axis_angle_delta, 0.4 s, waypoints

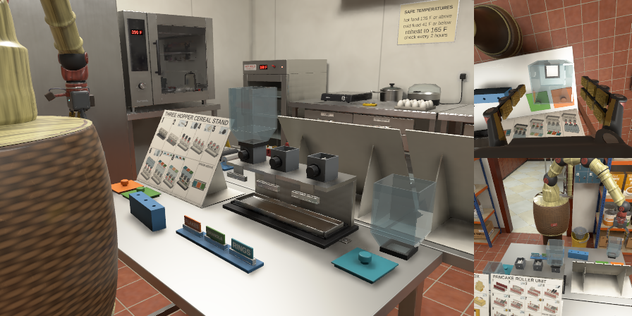R 517 470 188, -1 1 -100, 38 92 1, 120. Base. Camera -208 -598 435, 81 53 -24, 54 -84 -2

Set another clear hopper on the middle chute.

position: 0.2 -0.2 -2.4; rotation: 0.11 -0.17 -0.98 0.3; gripper: 11.4
base: 0.0 -0.1 0.0
